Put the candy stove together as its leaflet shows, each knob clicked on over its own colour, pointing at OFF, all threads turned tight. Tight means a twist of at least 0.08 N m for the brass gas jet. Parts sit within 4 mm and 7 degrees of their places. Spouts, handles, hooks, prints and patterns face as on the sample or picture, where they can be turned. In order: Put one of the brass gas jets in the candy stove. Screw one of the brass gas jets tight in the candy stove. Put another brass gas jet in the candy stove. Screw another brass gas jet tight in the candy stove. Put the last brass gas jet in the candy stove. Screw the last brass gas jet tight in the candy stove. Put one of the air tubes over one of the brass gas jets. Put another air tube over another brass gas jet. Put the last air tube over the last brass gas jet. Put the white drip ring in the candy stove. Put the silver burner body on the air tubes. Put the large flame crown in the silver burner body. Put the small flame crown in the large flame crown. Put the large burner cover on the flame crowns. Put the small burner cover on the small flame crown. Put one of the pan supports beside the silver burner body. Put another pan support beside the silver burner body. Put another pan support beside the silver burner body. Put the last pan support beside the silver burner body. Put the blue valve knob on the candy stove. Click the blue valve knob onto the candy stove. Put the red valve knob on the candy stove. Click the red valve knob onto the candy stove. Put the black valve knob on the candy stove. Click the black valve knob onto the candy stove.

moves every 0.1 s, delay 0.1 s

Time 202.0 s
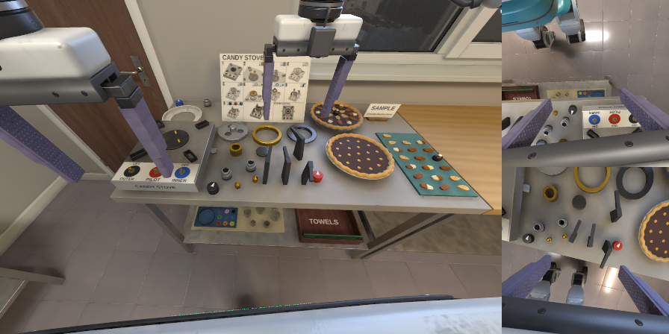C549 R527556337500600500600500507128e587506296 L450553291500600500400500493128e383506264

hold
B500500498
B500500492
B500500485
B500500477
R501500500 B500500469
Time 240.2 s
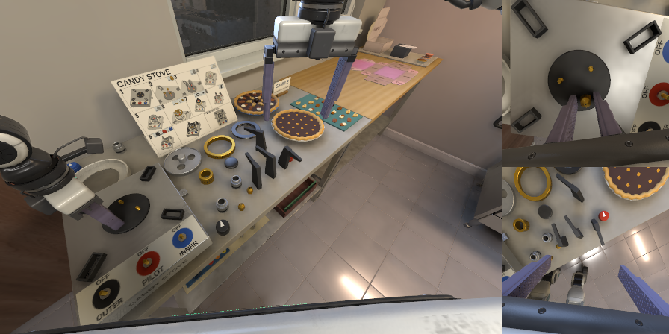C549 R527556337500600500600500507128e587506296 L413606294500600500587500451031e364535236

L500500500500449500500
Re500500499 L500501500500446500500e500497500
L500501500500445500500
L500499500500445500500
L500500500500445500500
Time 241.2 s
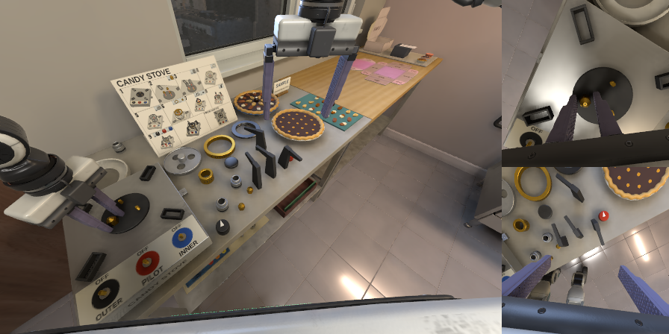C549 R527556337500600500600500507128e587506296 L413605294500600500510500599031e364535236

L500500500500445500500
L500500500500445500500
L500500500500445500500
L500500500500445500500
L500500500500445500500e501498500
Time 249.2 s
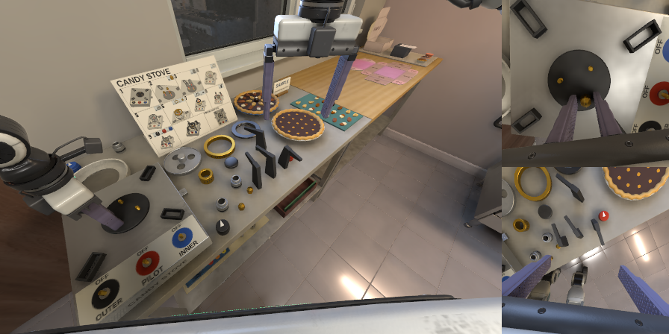C549 R527556337500600500600500507128e587506296 L412605294500600500586500449031e364534236

L500500500500458500500
L500500500500449500500
L500500500500446500500
L500500500500445500500
L500500500500445500500
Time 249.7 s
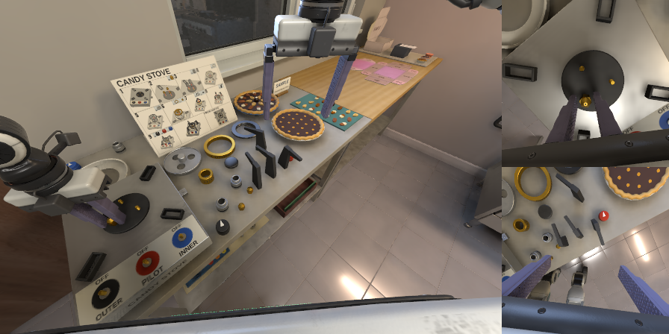C549 R527556337500600500600500507128e587506296 L412605294500600500594500533031e364534236

L500500500500445500500e501498501
L500500500500445500500
L500500500500447500500
L500500500500458500500
L500500500500472500500
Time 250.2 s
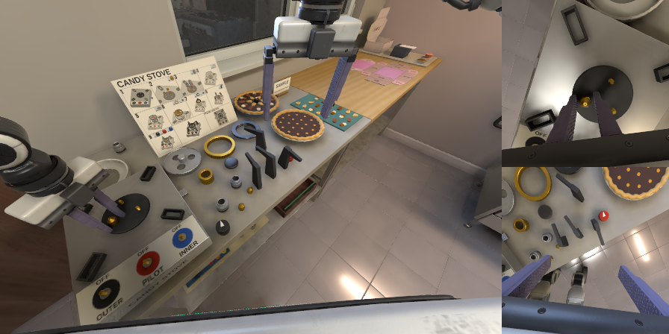C549 R527557337500600500600500507128e587506296 L412606294500600500517500599031e364535236

L500500500500486500500
hold
hold
L500500500499500500469
hold
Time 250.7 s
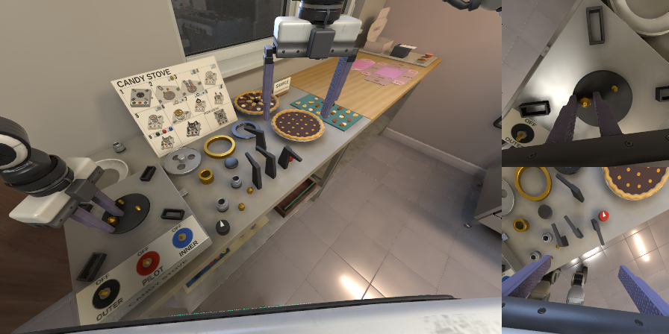C549 R527557337500600500600500507128e587506296 L412606294500600500504500600031e364535236

hold
hold
L500500500
hold
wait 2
L500500500501514500500
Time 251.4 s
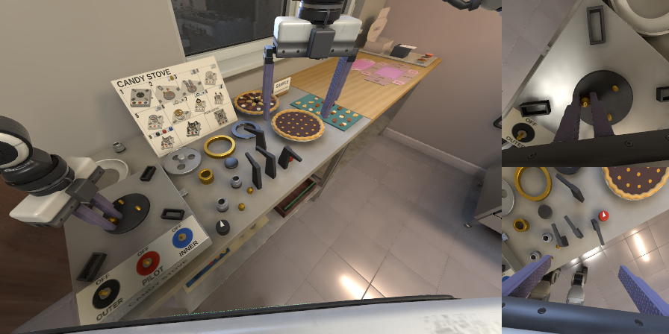C549 R527556337500600500600500507128e587506296 L412606294500600499504501600018e364535236

L500500500501527500500
L500500500500532500500
Re500500499 L500500500500532500500e500497500
L500500500500531500500
L500500500500531500500
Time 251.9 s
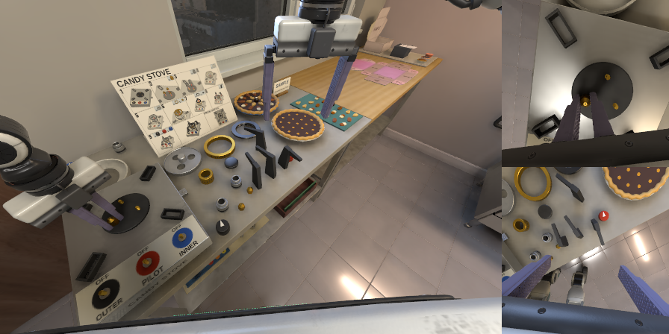C549 R527556337500600500600500507128e587506296 L412605294500600500552500585018e364534236

L500500500500532500500
L500500500500532500500
L500500500500532500500
L500500500500532500500
L500500500500532500500
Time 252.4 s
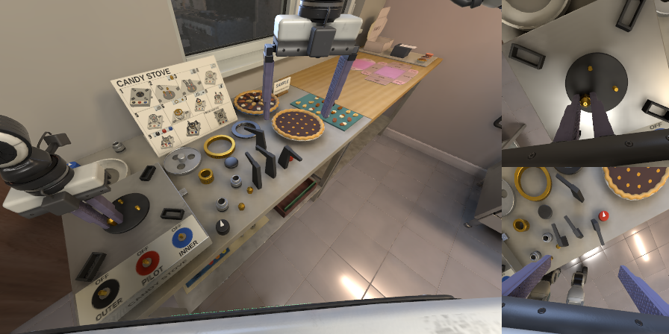C549 R527556337500600500600500507128e587506296 L413605294500600500594500535018e364534236

L500500500500531500500
L500500500500531500500
L500500500500532500500e500497499
L500500500500532499500
L500500500500529500500
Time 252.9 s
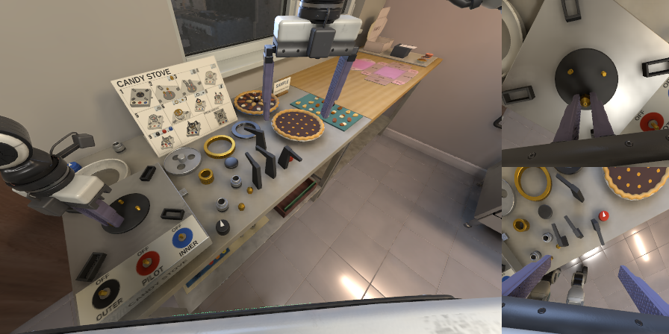C549 R527556337500600500600500507128e587506296 L413606294500600500598500482018e364535236

L500500500500518500500
hold
L500500500500501500500
hold
L500500500500502500500
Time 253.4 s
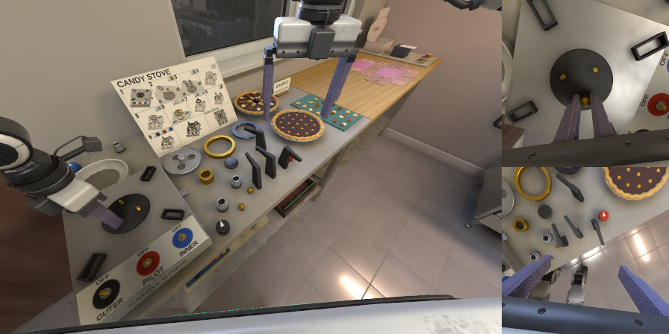C549 R527557337500600500600500507128e587506296 L413606294500600500592500460018e364534236

L500500500500509500500
L500500500500516500500
L500500500500512500500
hold
hold
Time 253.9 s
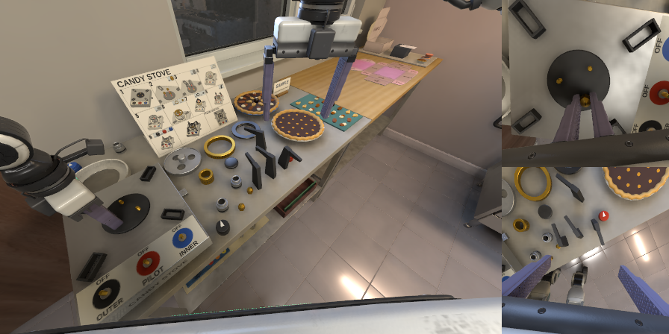C549 R527557337500600500600500507128e587506296 L413606294500600500584500446018e364535236

L500500500500500500513
hold
hold
hold
L500500500500497500500
L500500500500482500500
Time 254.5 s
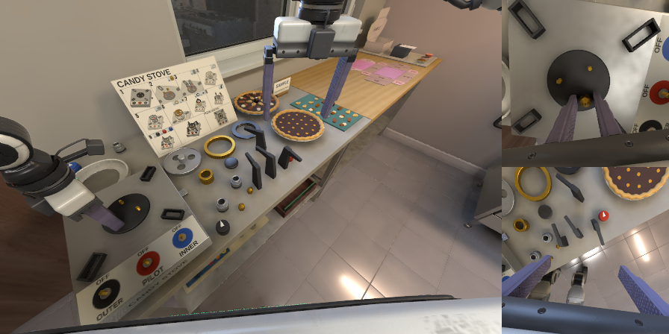C549 R527557337500600500600500507128e587506296 L413606294500600500584500446031e364535236

L500500500500464500500
L500500500500452500500
L500500500500448500500
L500500500500452500500e501498499
L500500500500461500500
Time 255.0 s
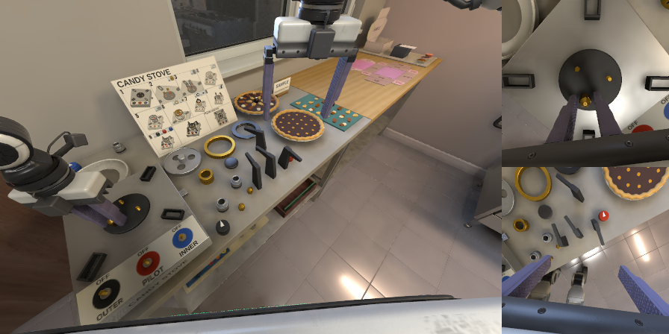C549 R527557337500600500600500507128e587506296 L413606294500600500598500518031e364535236

L500499500500477500500
L500500500
hold
L500500500500500500469
hold
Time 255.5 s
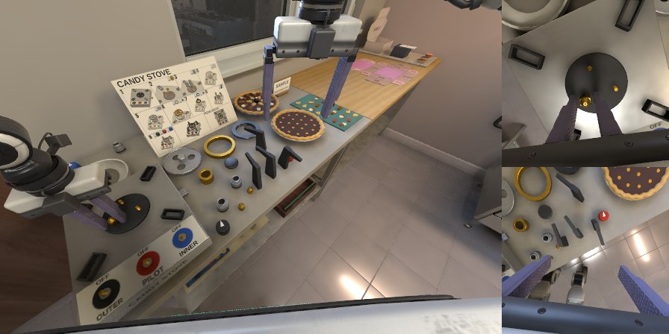C549 R527557337500600500600500507128e587506296 L413606294500600500589500546031e364534236

hold
hold
hold
hold
L500500500500513500500
L500500500500525500500
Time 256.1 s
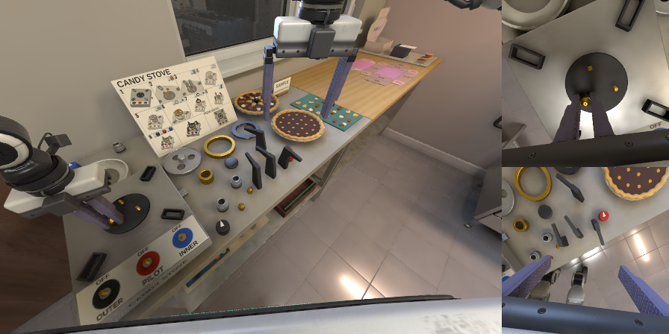C549 R527557337500600500600500507128e587506296 L413606294500600500590500544018e364534236

L500500500500528500500
L500500500500528500500
L500500500500529500500
L500500500500529500500
L500500500500528500500
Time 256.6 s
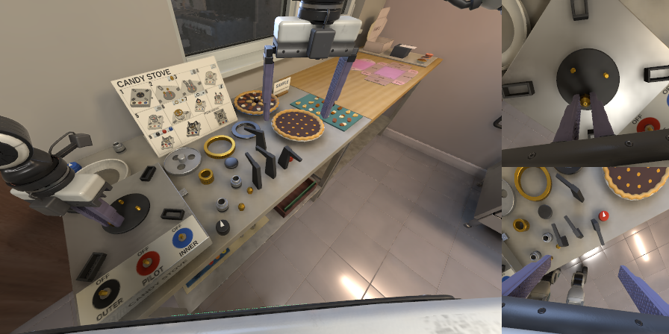C549 R527557337500600500600500507128e587506296 L413606294500600500600500491018e364535236

L500500500500526500500e501497499
L500500500500517500500
hold
hold
L500500500500509500500
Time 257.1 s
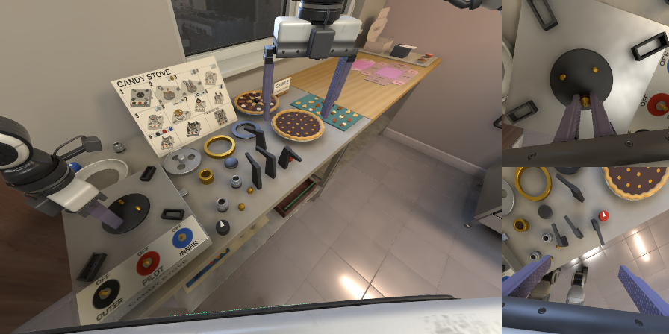C549 R527557337500600500600500507128e587506296 L413606294500600500592500461018e364534236

L500500500500517500500
L500500500500513500500
hold
hold
L500500500500500500513
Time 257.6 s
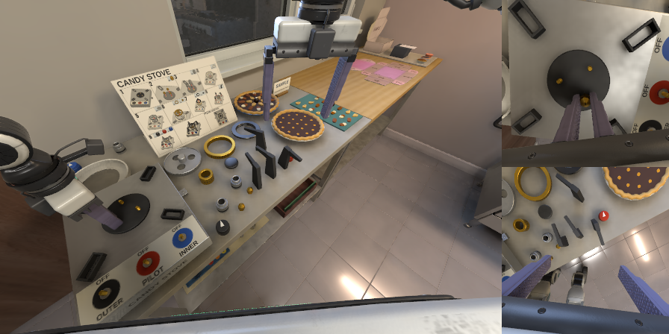C549 R527557337500600500600500507128e587506296 L413606294500600500584500446018e364534236

hold
hold
hold
L500500500500498500500
L500500500500486500500
L500500500500472500500
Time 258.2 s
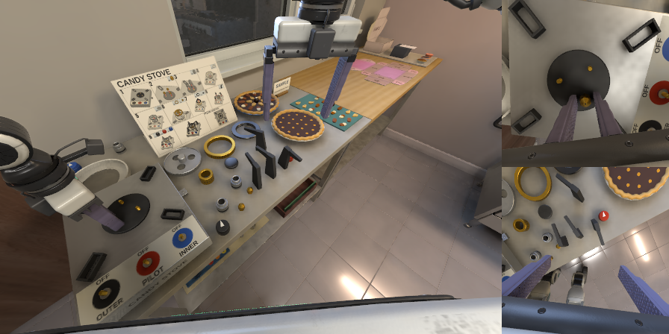C549 R527557337500600500600500507128e587506296 L413606294500600500585500447031e364534236

L500500500500458500500
L500500500500449500500
L499500500500446500500
Re500500499 L499500500500445500500e500497500
L500500500500445500500
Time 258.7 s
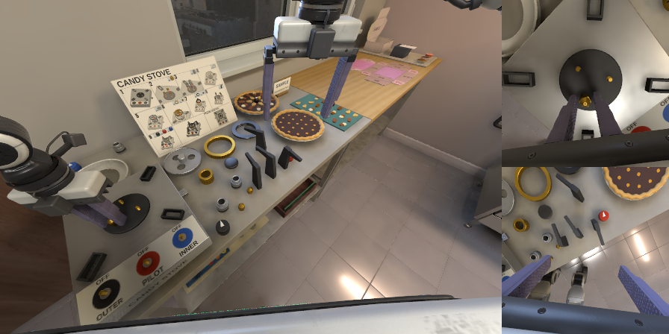C549 R527557337500600500600500507128e587506296 L412606294500600500597500522031e364535236

L501499500500445500500
L501500500500445500500
L500500500500447500500
L500500500500458500500
L500500500500472500500
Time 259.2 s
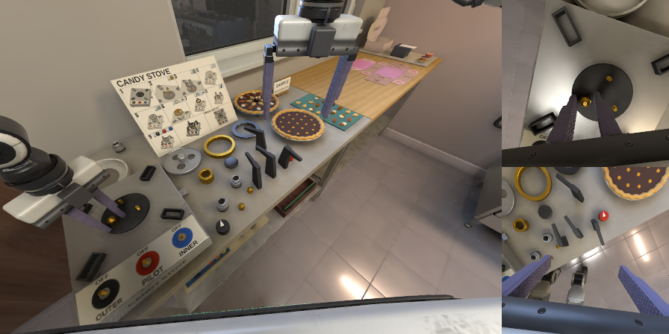C549 R527556337500600500600500507128e587506296 L413605294500600500523500597031e364534236

L500500500500486500500
hold
hold
L500500500500500500469
hold
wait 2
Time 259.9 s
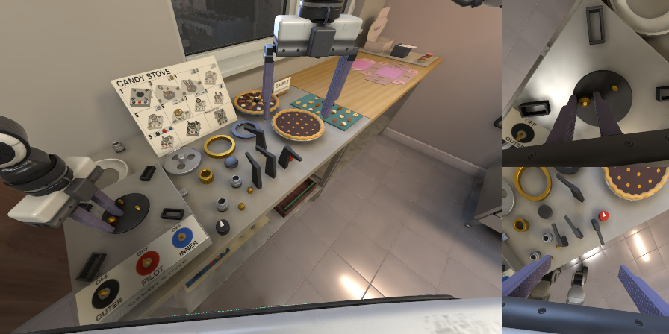C549 R527556337500600500600500507128e587506296 L413605294500600500505500600031e364534236

hold
hold
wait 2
L500500500500514500500
L500500500500527500500
L500500500500531500500e501497500
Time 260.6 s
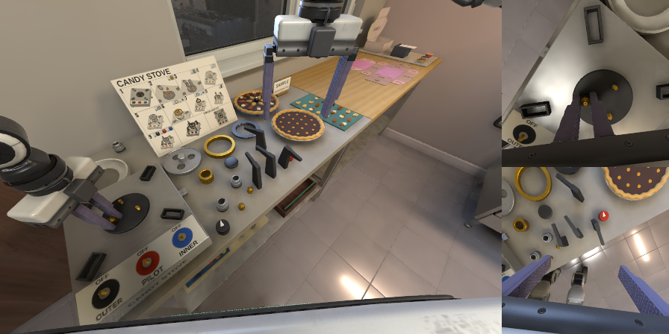C549 R527556337500600500600500507128e587506296 L413605294500600500513500599018e364535236

L500500500500531500500
L500500500500532500500
L500500500500532500500
L500500500500531500500
L500500500500531500500
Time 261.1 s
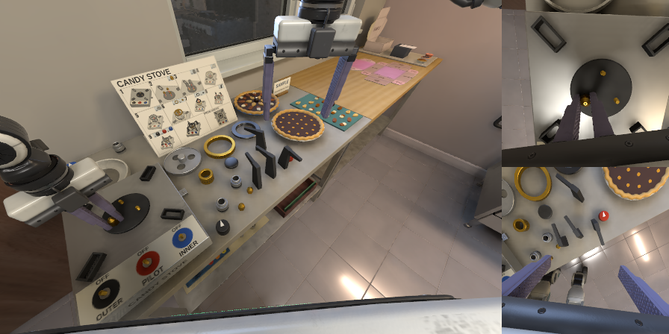C549 R527556337500600500600500507128e587506296 L413606294500600500567500575018e364534236

L500500500500532500500
L500500500500532500500
L500500500500532500500
L500500500500531500500
L500500500500492500500
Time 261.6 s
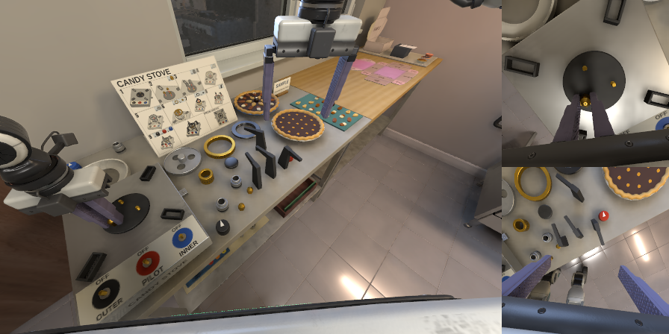C549 R527556337500600500600500507128e587506296 L413606294500600500597500526019e364535236

hold
hold
hold
L500500500500501500500
L500500500500503500500
L500500500500509500500
